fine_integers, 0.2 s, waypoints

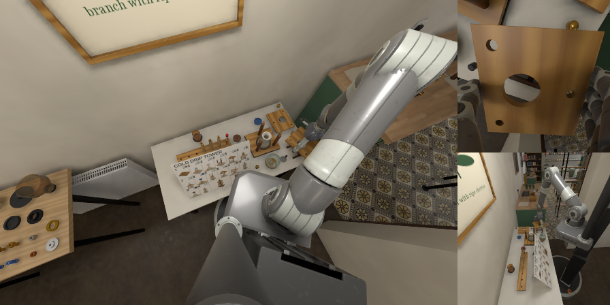R 519 -157 134, 1 0 -100, 85 -52 1, 147, tips 0 -86 177, 30 85 179, 0 85 179, -30 85 179. Base. Head 17 69. Camera -6 173 996, 35 10 -93, 29 -96 0
51932,-15711,13439,27339,15312,73,14749,0,-8597,17738,3034,8521,17929,0,8482,17875,-3034,8478,17866,0,0,0,2905,11988

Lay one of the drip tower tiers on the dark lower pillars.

51768,-13659,18806,25377,18513,-26,13283,0,-6701,18202,3034,7612,18205,0,7466,18161,-3034,7458,18153,-3,0,2,2883,11984
